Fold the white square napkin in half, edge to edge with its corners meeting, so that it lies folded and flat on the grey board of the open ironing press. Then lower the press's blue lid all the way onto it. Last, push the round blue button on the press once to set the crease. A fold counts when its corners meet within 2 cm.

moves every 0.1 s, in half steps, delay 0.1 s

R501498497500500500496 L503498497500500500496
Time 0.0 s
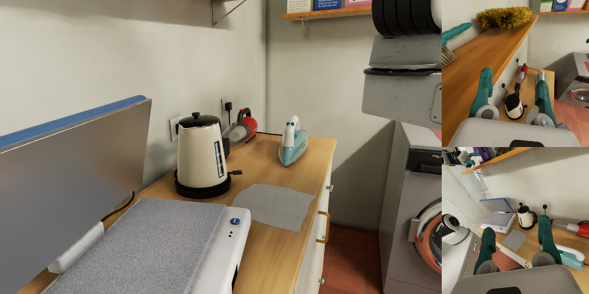C519 R604462483404520478479505598072e657418423 L491431416507525596593533484072e566414370

R495506493502498499500 L506510498498500501500
R485520486503494497487 L511526496494500500487
R466542476507490491500 L516550492485502501500
R449562463511486488483 L524578489477502502486
R438576456514482485500 L528598488473502501500
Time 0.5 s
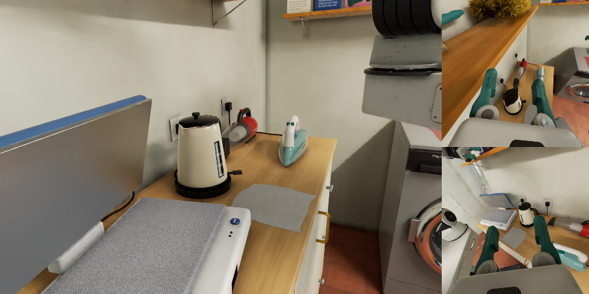C519 R598469480407525474474502597054e656419424 L493440415508532594593532481054e568414370

R431586450515478482492 L531610487471504502493
R429592449515478482500 L533616486469504503500
R429594451515478482497 L535620485466504501496
R432596452517478481500 L533622486466504501500
R435598453517478481500 L533622486467502503500
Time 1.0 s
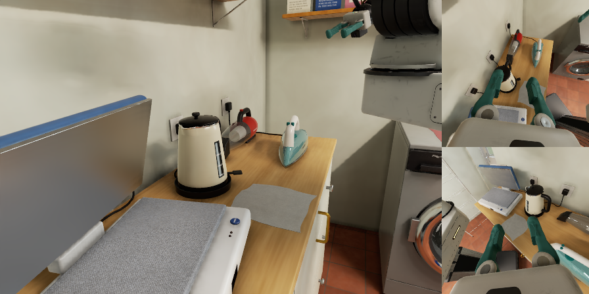C519 R579493468419542460455496589040e649422430 L501471412509556582592527471040e571414372

R440598456517478481500 L531624485467502503500
R443600459517480481500 L529626485468502501500
R446600462515480482500 L527624486468504501500
R449598463515480482500 L526624484469502503500
R452598466515482484500 L525624487472502504500e439512479
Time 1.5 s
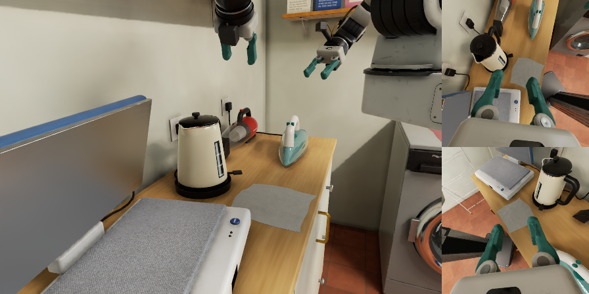C519 R564517458434559453438494578040e635432439 L508502409511575565590520462040e565415370

R454600467515482484500 L523624488472502504500
R460598470514482485500 L521620486473502503500
R463596473514484486497 L521618488473502503497
R466592476514484486500 L520614491473500503500
R469590477512484487494 L518610491475500502494
